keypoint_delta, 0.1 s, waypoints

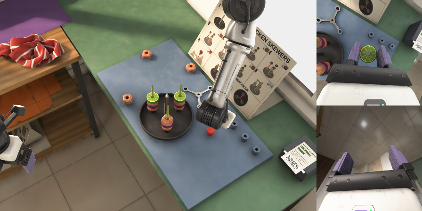R -371 823 371, 0 100 0, 99 0 -13, 94. L 230 1031 643, 41 77 49, 78 -1 -63, 44. Base. Camera 1219, 0 84 55, 100 0 0

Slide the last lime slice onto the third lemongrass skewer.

R500501500 L472480502478501527474499505 B500500499
